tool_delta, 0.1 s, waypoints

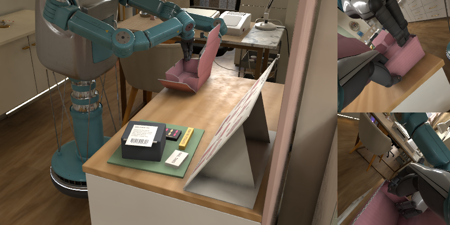R 90 587 1656, 1 100 1, 30 -1 95, 0, tips 15 40 125, 21 50 124, 5 47 122. L 172 643 1637, -6 99 -11, 46 12 88, 6, tips 19 -35 124, 21 -56 126, 4 -55 125. Base. Camera 1486, 0 47 88, 100 -1 0

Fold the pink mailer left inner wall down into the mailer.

R501499511501501500500t500504499i500500500m500503502 L500500499500500500494t500495498i500503499m500501499 B500500500
